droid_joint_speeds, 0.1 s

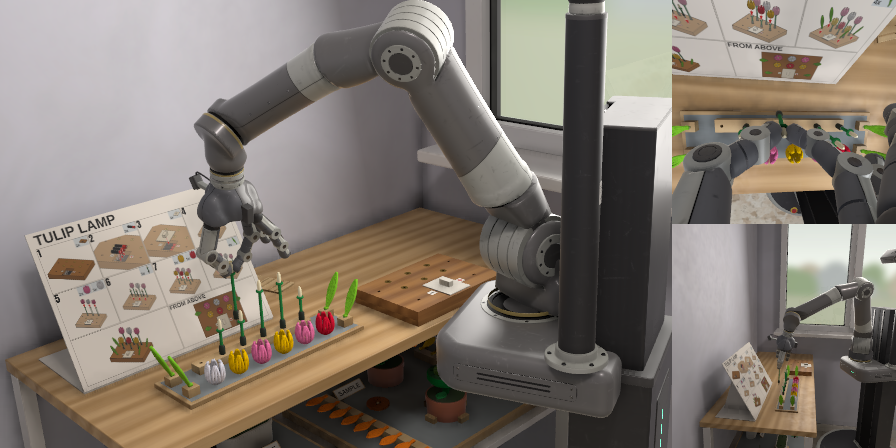R joints -58 26 -57 106 -2 59 92, 600 56 978, 18 -17 -97, -36 -93 10, 2, tips 0 -14 175, 30 106 171, 0 11 177, -30 102 173. Torso joints 676. Base. Camera -342 1381 1608, 45 -83 -33, -89 -46 -6

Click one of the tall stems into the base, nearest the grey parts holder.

[0.11, -0.30, -0.18, 0.32, -0.15, -0.19, -0.21, 1.00, 0.000, 0.000, 0.000, 0.000, -0.015, 0.008, 0.000, 0.000, 0.000, 0.000, -0.015, 0.010, 0.000, 0.000, 0.000, 0.00]
